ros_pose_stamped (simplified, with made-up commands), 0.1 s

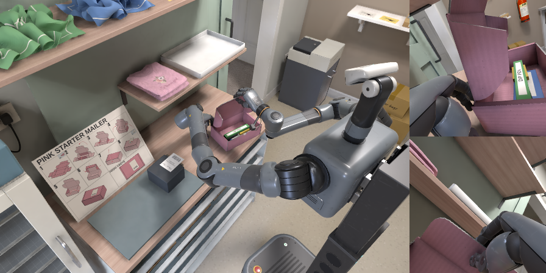R 596 -56 1088, 85 -4 -52, 52 -3 86, 0, tips 16 42 123, 24 56 124, 6 56 125, -13 57 121. L 656 55 903, -16 -29 -94, -44 88 -19, 59, tips 17 -9 123, 27 -84 124, 6 -85 124, -16 -85 121. Base. Camera -167 750 1933, 55 -44 -71, -62 -78 0
right_pose: {position: {x: 0.5960, y: -0.0562, z: 1.0881}, orientation: {x: 0.631, y: 0.600, z: 0.340, w: 0.354}}
right_gripper: {position: 0.0000}
right_thumb: {thumb_x: 0.0165, thumb_y: 0.0425, thumb_z: 0.1229}
right_index: {index_x: 0.0243, index_y: 0.0561, index_z: 0.1245}
right_middle: {middle_x: 0.0056, middle_y: 0.0558, middle_z: 0.1254}
right_ring: {ring_x: -0.0135, ring_y: 0.0572, ring_z: 0.1213}
left_pose: {position: {x: 0.6565, y: 0.0546, z: 0.9031}, orientation: {x: 0.213, y: -0.963, z: 0.125, w: 0.111}}
left_gripper: {position: 0.0593}
left_thumb: {thumb_x: 0.0166, thumb_y: -0.0088, thumb_z: 0.1232}
left_index: {index_x: 0.0270, index_y: -0.0843, index_z: 0.1244}
left_middle: {middle_x: 0.0056, middle_y: -0.0848, middle_z: 0.1239}
left_ring: {ring_x: -0.0160, ring_y: -0.0847, ring_z: 0.1209}
base: {forward: 0.0000, left: 0.0000, turn_left: 0.000}

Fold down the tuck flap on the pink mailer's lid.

right_pose: {position: {x: 0.5976, y: -0.0570, z: 1.0686}, orientation: {x: 0.602, y: 0.574, z: 0.383, w: 0.402}}
right_thumb: {thumb_x: 0.0215, thumb_y: 0.0703, thumb_z: 0.1091}
right_index: {index_x: 0.0232, index_y: 0.0393, index_z: 0.1173}
right_middle: {middle_x: 0.0056, middle_y: 0.0434, middle_z: 0.1199}
right_ring: {ring_x: -0.0130, ring_y: 0.0510, ring_z: 0.1189}
left_pose: {position: {x: 0.6554, y: 0.0438, z: 0.9010}, orientation: {x: 0.214, y: -0.962, z: 0.125, w: 0.112}}
left_gripper: {position: 0.0597}
left_thumb: {thumb_x: 0.0167, thumb_y: -0.0086, thumb_z: 0.1232}
left_index: {index_x: 0.0270, index_y: -0.0846, index_z: 0.1244}
left_middle: {middle_x: 0.0056, middle_y: -0.0850, middle_z: 0.1240}
left_ring: {ring_x: -0.0160, ring_y: -0.0849, ring_z: 0.1209}
